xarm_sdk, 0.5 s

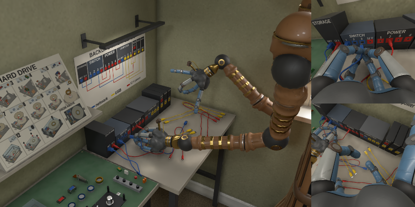R 663 -157 223, 65 34 -67, -9 -85 -52, 29, tips 0 -24 163, 146 0 157, 0 24 162, -143 0 160. L 770 145 53, 98 10 -19, 20 -78 59, 0, tips 0 10 178, 15 0 175, 2 -10 178, -6 -1 176. Base. Camera -9 1230 1011, 45 -74 -49, -85 -52 0
right.set_servo_cartesian([663.3, -156.9, 223.0, -142.3, -31.7, -28.1])
right.set_gripper_position(124)
right.move_thumb(0.0, -24.2, 162.9)
right.move_index(146.2, -0.1, 157.1)
right.move_middle(0.3, 24.0, 162.4)
right.move_ring(-143.1, -0.1, 160.2)
left.set_servo_cartesian([769.5, 145.5, 52.7, 108.1, -51.6, 81.4])
left.set_gripper_position(0)
left.move_thumb(0.0, 9.5, 178.0)
left.move_index(14.6, 0.1, 174.8)
left.move_middle(1.7, -9.9, 177.8)
left.move_ring(-6.3, -1.2, 176.0)
base.move(0.0, 0.0, 0.0)

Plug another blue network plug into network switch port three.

right.set_servo_cartesian([663.2, -156.9, 223.1, -142.2, -31.7, -28.1])
right.set_gripper_position(125)
right.move_thumb(0.0, -24.1, 162.9)
right.move_index(146.1, -0.1, 157.1)
right.move_middle(0.3, 24.1, 162.3)
right.move_ring(-146.3, -0.1, 157.0)
left.set_servo_cartesian([774.1, 146.6, 54.0, 116.0, -59.5, 72.6])
left.move_thumb(0.0, -3.5, 170.0)
left.move_index(1.6, 0.2, 167.8)
left.move_middle(-0.3, 9.1, 165.8)
left.move_ring(9.8, -0.2, 166.0)
